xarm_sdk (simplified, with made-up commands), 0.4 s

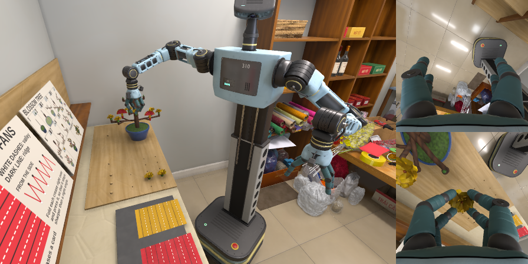R 307 -556 288, 0 1 -100, -33 94 1, 17, tips 19 -17 130, 19 16 130, -19 16 130, -19 -16 130. L 260 397 286, 0 0 -100, 0 -100 0, 112, tips 19 66 131, 19 -66 131, -19 -66 131, -19 66 131. Base. Camera 928 460 751, -67 -57 -47, -65 76 2
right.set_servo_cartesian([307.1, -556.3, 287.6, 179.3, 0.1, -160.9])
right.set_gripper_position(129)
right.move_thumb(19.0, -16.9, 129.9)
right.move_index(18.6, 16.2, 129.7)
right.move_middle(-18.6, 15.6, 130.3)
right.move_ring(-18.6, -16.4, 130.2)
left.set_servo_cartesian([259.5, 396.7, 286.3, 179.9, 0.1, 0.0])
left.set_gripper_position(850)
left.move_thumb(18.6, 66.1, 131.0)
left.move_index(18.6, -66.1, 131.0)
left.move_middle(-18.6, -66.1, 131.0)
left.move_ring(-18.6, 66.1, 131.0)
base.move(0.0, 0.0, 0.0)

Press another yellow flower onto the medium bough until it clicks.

right.set_servo_cartesian([288.4, -601.4, 283.3, 179.8, 0.1, -162.9])
right.set_gripper_position(15)
right.move_thumb(18.3, -7.7, 126.6)
right.move_index(19.6, 3.1, 124.7)
right.move_middle(-17.6, -0.4, 123.3)
right.move_ring(-17.6, -1.5, 124.2)
left.set_servo_cartesian([259.5, 396.3, 286.5, 179.9, 0.1, 0.0])
